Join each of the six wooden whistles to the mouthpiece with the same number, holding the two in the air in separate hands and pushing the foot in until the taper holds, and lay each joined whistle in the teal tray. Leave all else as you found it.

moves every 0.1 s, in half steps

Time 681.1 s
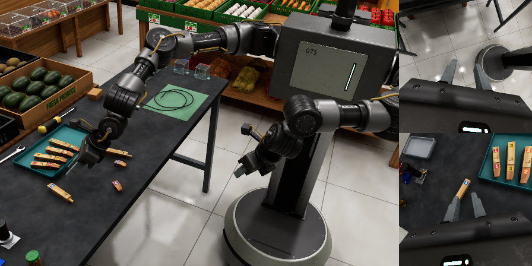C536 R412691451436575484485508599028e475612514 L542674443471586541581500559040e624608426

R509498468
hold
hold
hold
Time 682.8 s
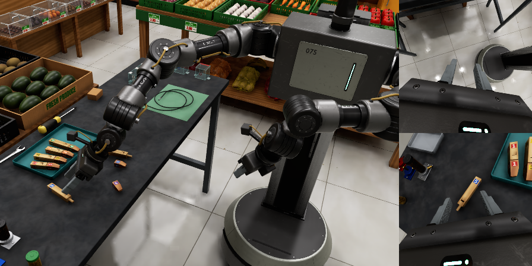C536 R409698445435573481481508598066e478619509 L542674443471586541581500559040e624608426

R480538496
R482536495
R485530495
R492516497
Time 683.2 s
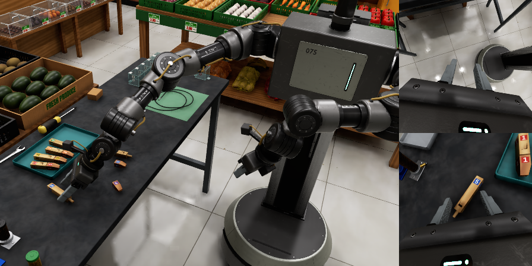C536 R405706444435573481481508598066e482628504 L542674443471586541581500559040e624608426

R497504500499500501500
hold
hold
R500500500500500500460
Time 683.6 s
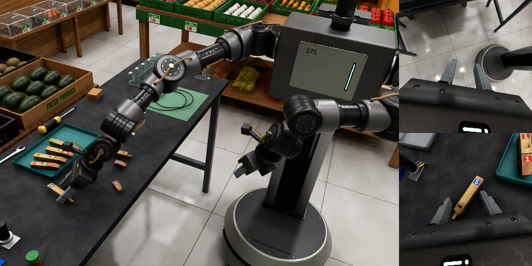C536 R405706444434573480481509598066e482628504 L542674443471586541581500559040e624608426

R500500500500500500460
R501500499500500500460
R500498500500500500460
R500500500500500500490
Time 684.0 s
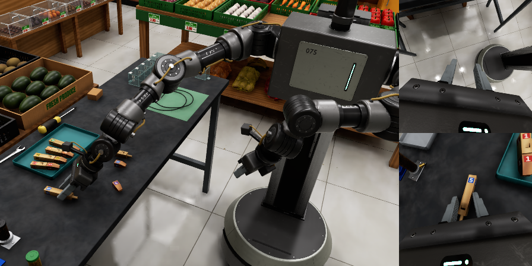C536 R405706444434573480481509598033e483629503 L542674443471586541581500559040e624608426

R501500501500500500474
hold
hold
hold
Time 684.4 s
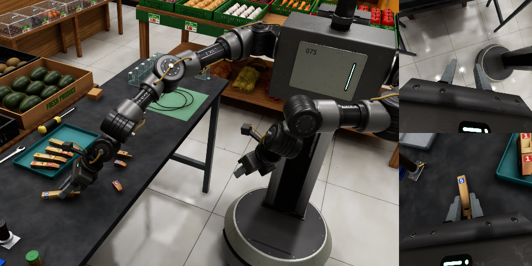C536 R405706444434573480481509598017e482628504 L542674443471586541581500559040e624608426

hold
hold
hold
R500470500 L501502499
R506442500500498500500
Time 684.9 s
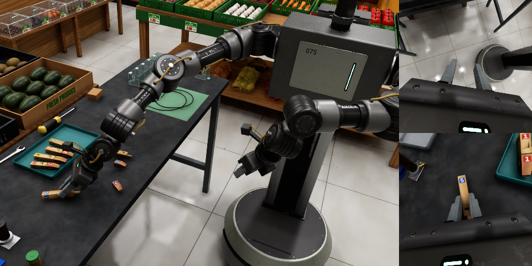C536 R405705444434573480481509598017e482627504 L542674443471586541581500559040e624608426

R531434502500486500500 L501504499
R559444503503474500500e451442584
R581454503503462500500e450456598 L501504501
R606468502501450501500e457466605 L501506501
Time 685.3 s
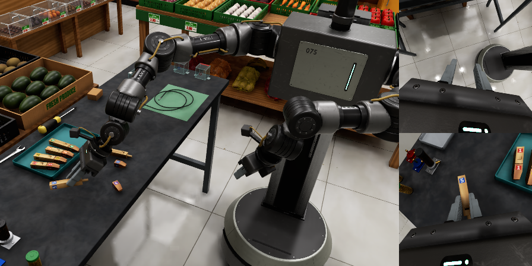C536 R415693445438573471466507594017e473615519 L543675443471586541581500559040e624608426

R632484503501438501500e466472606 L501508499501500501500
R647490506501432501500e473476596 L501508499
R648492507503432500500e482490585 L501508499
R648492507503432500500e489496574 L501510499
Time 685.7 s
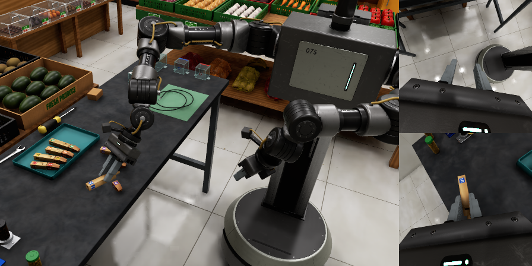C536 R442690446454572448429505570017e467610538 L543676442470586541581500559040e624610426

R648492507501432501500e491498559 L501512499
R650492509500434500500e494500548 L501512499
R651492510501434501500e498498537 L503510497
R652492512501432501500 L503510497
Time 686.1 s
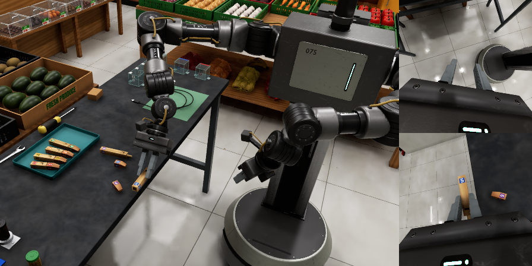C536 R472688448481573434405503531017e466610548 L543679442470586541581500559040e624611426

R652490512500432503500 L501510499
R651492513499432501500 L501512499
R649492514500432500500 L501510499
R653492516501430501500e503492468 L500508497
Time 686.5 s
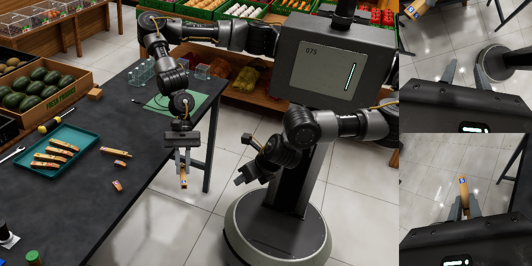C536 R502686451511572432401502485017e466611549 L543681442470586541581500559040e625613426

R651492516500432503500e506488449 L501508499
R643488507500438503500e508484437 L501506499
R626484495500450500500e513484424 L501504499
R592484477500470500500 L501506499
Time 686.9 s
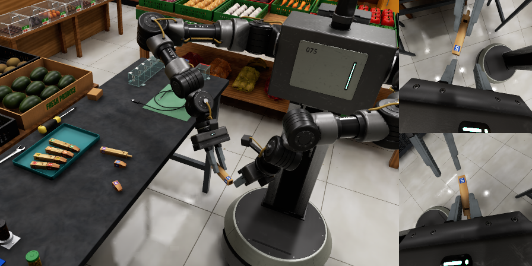C536 R531684453537573442416500446017e467608537 L543682442470586541581500559040e625613426

R556484466500486500500 L501504499
R526490475 L500502500
hold
R500498500
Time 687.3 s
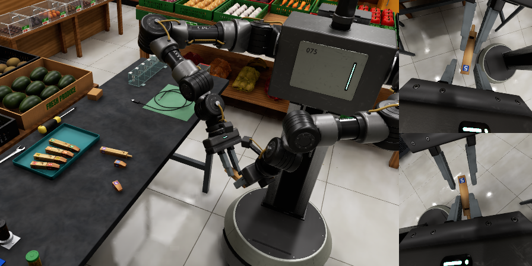C536 R538682448540573445419500441017e470606528 L543683441470586541581500559040e625614426

hold
L500500500500500500460
hold
hold
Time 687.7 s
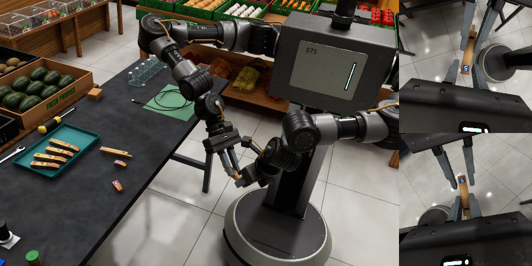C536 R538682449540573444419500441017e470606528 L543683442470586541581500559023e625614426

hold
hold
hold
R501498501500500500511
hold
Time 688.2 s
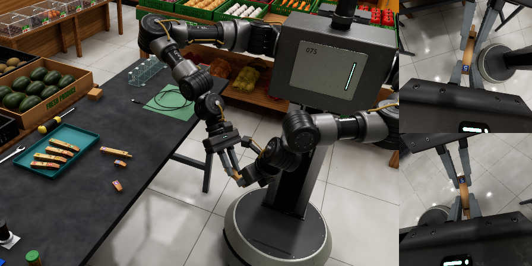C536 R538682449540573444419500441017e470606528 L543683442470586542581500559017e624614426

hold
R500500500
hold
hold
R495498507
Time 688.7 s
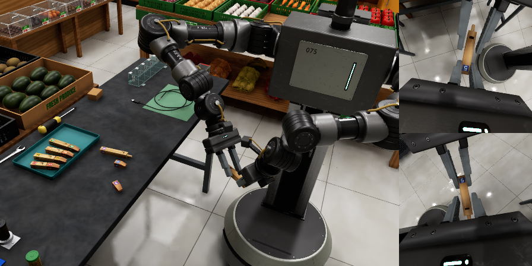C536 R538682449540573444419500441028e470606528 L543683442470586541581500559017e624614426

R481492527
R459488547500508500500
R426492561503528500500
R400500559506552500500e485502604
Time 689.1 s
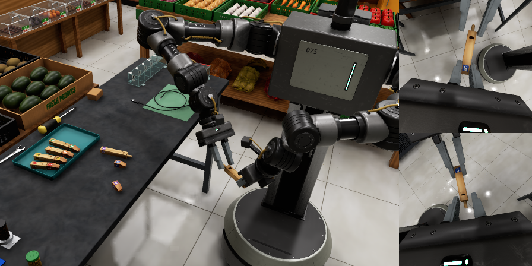C536 R530680456536573442415500448028e467606541 L543683442470586541581500559017e624614426

R387512544507576499500e493502576
R384520529507592499500e498502537
R383524522508598500500e501502499
R381526523510600499500
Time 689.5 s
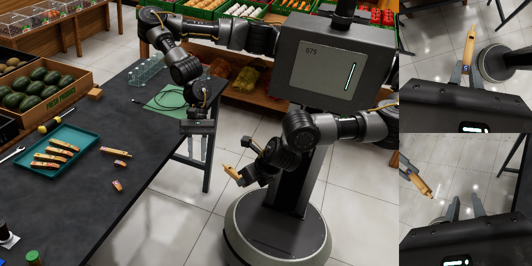C536 R506683464499576435400502504028e466607552 L543683442470586541581500559017e625614426

R379526527509600498500
R379524530507600499500e512478417
R382522533507600499500e517478405
R385522533507600496500e521476406
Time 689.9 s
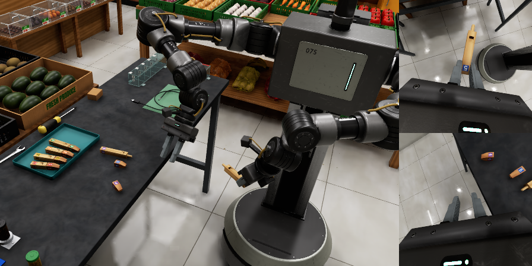C536 R482689470462580454426503567028e467604539 L543683442470586541581500559017e624614426

R388522533506600495500e525474411
R390522536506602495500e524482422
R393520536504602496500e519500437
R402520537504596496500e516514448
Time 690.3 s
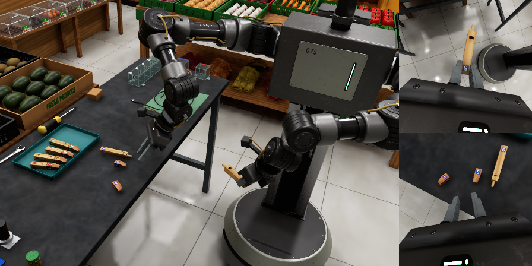C536 R460693477445583491486502599028e471601525 L543683442470586541581500559017e625614426

R419518529503578495500e514512458
R442514522502556496500e510512469
R471504510501530499500e507508481
R493500504
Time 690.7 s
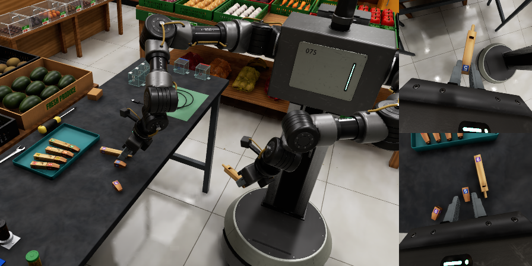C536 R447696482449585515528500596028e473603520 L543683442470586541581500559017e625614426

hold
hold
R491522502
R483546505
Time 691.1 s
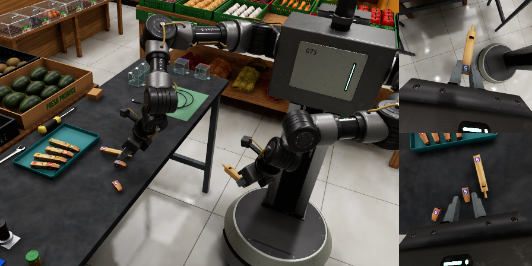C536 R447697482449585515528500596028e473604519 L543683442470586541581500559017e625614426

R478558509
R480554507
R488532505
hold
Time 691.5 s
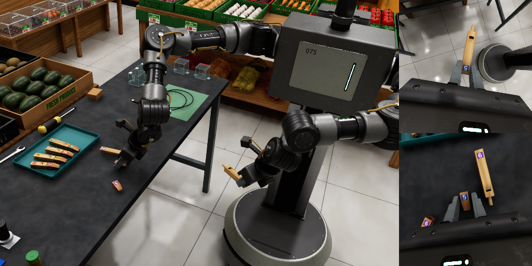C536 R443708483449585515528500596028e473611519 L543683442470586541581500559017e625614426

hold
R500498500
hold
R500500500500502500472
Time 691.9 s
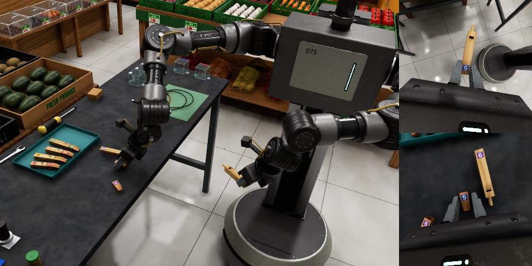C536 R443708483449585515528500596028e473611519 L543683442470586541581500559017e625614426

hold
hold
hold
hold
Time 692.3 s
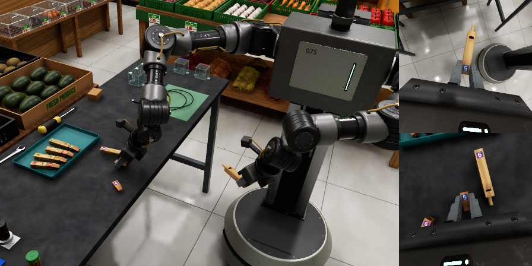C536 R443708483449585515529500596018e473611519 L543683442470586541581500559017e625614426

R500500500
R500484500
R500454500
R517432495500484500500
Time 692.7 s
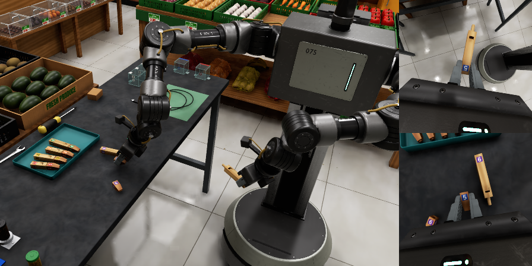C536 R443702483449585515528500596018e473609520 L543683441470586541581500559017e625614426

R549426489500454500500
R576438480500428500500e487452554
R595460474500410500500e487468557
R604478472500400500500e485486564
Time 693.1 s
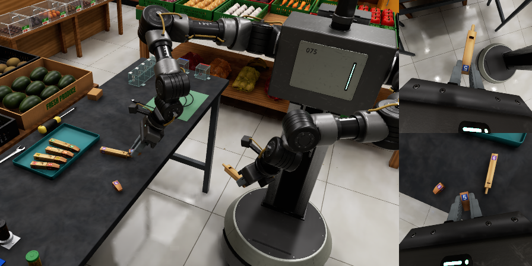C536 R459691479448585487476500597018e470600530 L543683442470586541581500559017e624614426

R609488472500398500500e481512575
R613486474500398497500e481530584
R616484474499398499500e484534584
R616484477499398499500e489526574
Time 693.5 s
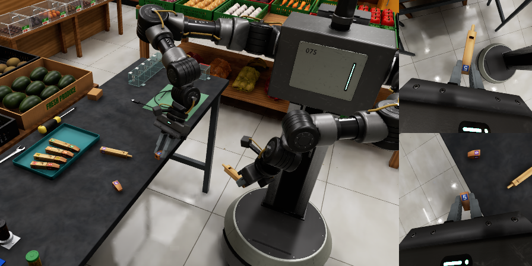C536 R482688474469585457418499557018e467603544 L543683442470586541581500559017e625614426

R619484477499396499500
R619484480499398499500
R621484483499396499500
R620484484500398497500
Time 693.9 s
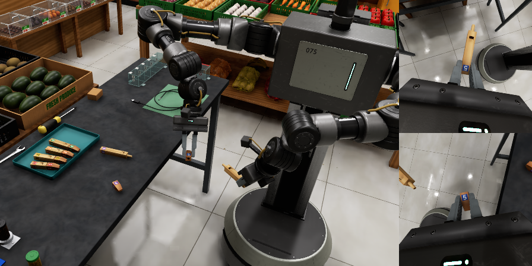C536 R503685471500585447400499499018e466607553 L543683442470586541581500559017e625614426

R623484484500396497500e502492469
R609486478500414497500e505486442
R583490464499446499500e510484424
R554496465499474499500
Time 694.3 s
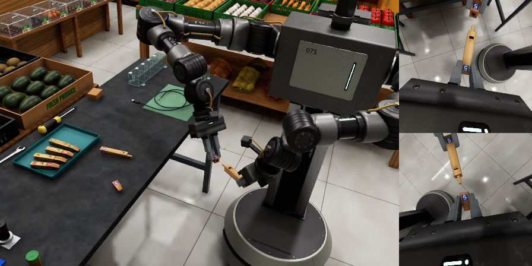C536 R524682466529585456417500445018e467604543 L543683442470586541581500559017e625614426

R525500480500490500500
hold
hold
hold
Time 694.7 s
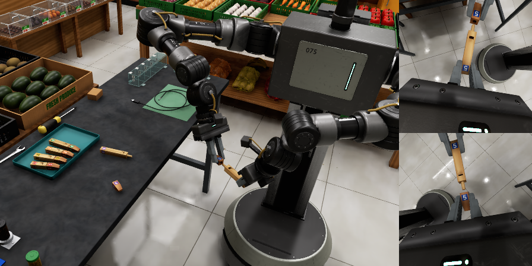C536 R527682464531585457419500441018e467604539 L543683442470586541581500559017e624614426

R503502497501500499500 L500500503
R503504495 L498500504
R505502490500500497500 L494500508501500501500
R508500488 L492500512
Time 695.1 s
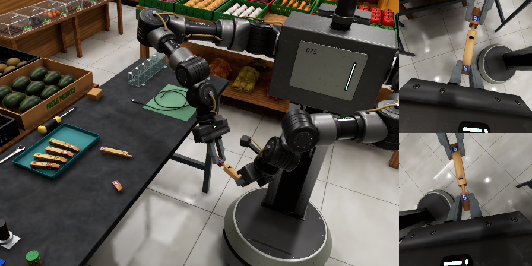C536 R528683463532585458419501441018e468604538 L542683443470586542581500559017e624614426

R509500486 L489500515501500501500
R512500484497500500500 L489500518
R512500484496500498500 L489500518503500503500
R512496484 L489498518
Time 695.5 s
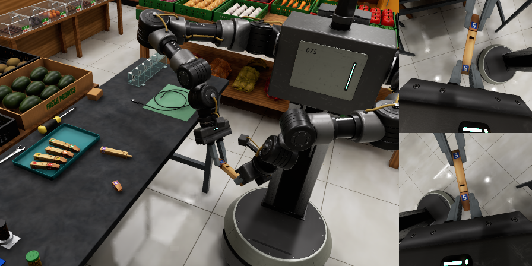C536 R529683461532585458419501441018e468604535 L542684444470586541580500560017e623614427

R508496491 L491498514
R506496495 L494496511503502503500
R503498500499500499500 L498498507501502501500
R498498504500500500500 L503496500
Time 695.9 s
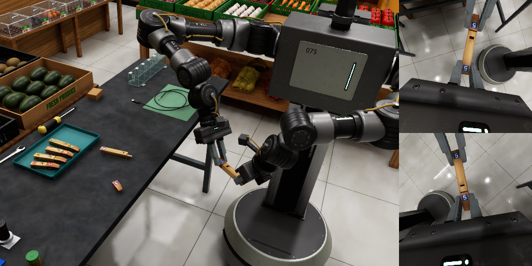C536 R529683461532584457419501441018e468604535 L541683444470586541581500559017e623614427

hold
R497500503 L503498497500500500500
hold
hold
L503500497499502499523
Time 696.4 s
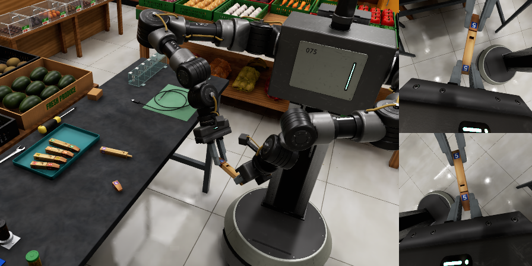C536 R529683461533584457419501441018e468604536 L541683444469586541581500559017e624614426

hold
hold
L501498499500500500500
hold
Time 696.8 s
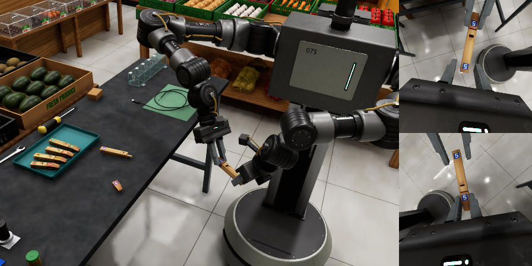C536 R528683462532585457419501441018e468604536 L542683444470586541581500559040e623614427

hold
R491508508500502500500 L504492496
R475524523500506500500 L511474488
R443528535500524500500 L514460480
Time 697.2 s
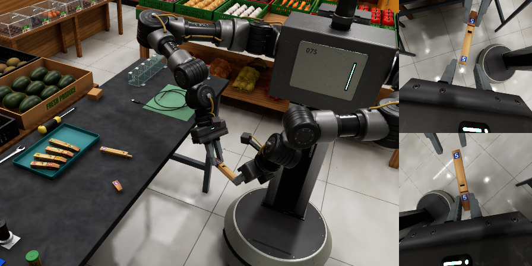C536 R525686464531585457417501444018e467606539 L543680442470586541581500559040e624612426

R403518538500552500500 L515454478
R373510541500574500500 L512464484
R363506542500582500500e499504592 L507482493
R365504540501582501500e502504571
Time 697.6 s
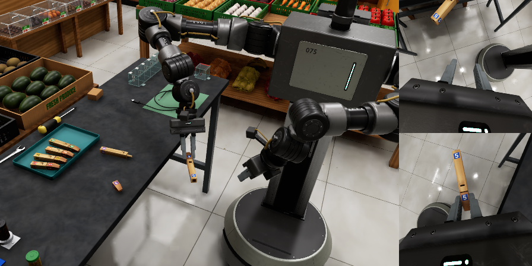C536 R500688472507585447400502490018e465609558 L545674439470586541581500559040e627608424

R363504539501584501500e504506555 L501500499
R362504543500584503500e503504543
R361504546500584503500
R361502546500584503500
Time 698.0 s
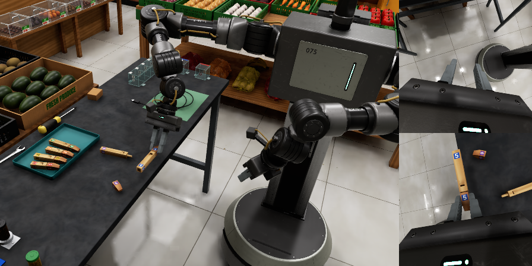C536 R472689481476585453412501547018e466610568 L545674439470586541581500559040e627608424

R366504547501580501500
R364504549501582501500
R367504549501582501500
R368504550501582501500e497488460
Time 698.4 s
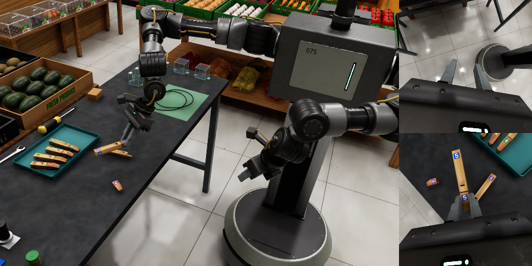C536 R444690491455585474451501587018e466610567 L545674439470586541581500559040e627608424

R368502550501584501500e496482445
R370502552501584501500
R372502552501586501500
R379506551501582501500
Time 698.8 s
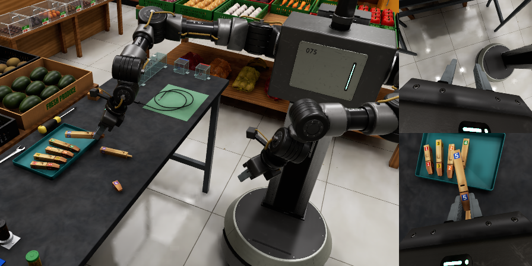C536 R421691500448585500500500600018e465608556 L545674439470586541581500559040e627608424

R388514546501574501500
R413528535501558501500 L500500500
R449546518500534503500
R480558505500514503500
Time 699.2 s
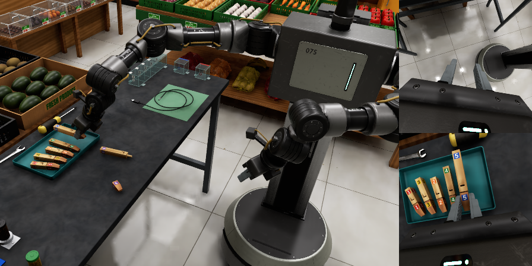C536 R403699508452585522541500591018e467613539 L545674439470586541581500559040e627608424

R496560501
R500546497
R501524499
hold
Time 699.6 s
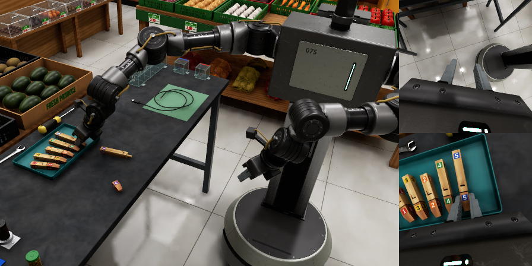C536 R402707508452585522542500591018e468619536 L545674439470586541581500559040e627608425

hold
hold
R499500499500500500510
R499500499500500500507
hold
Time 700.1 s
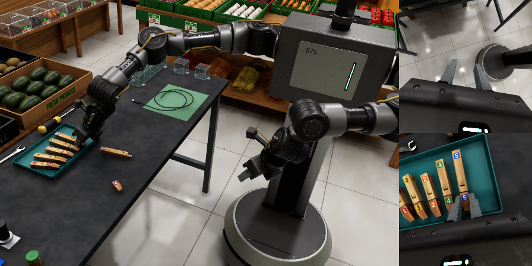C536 R402707508452585522542500591018e468619536 L545674439470586541581500559040e627608425

hold
R501496501
R503474500
R506448498e495464510
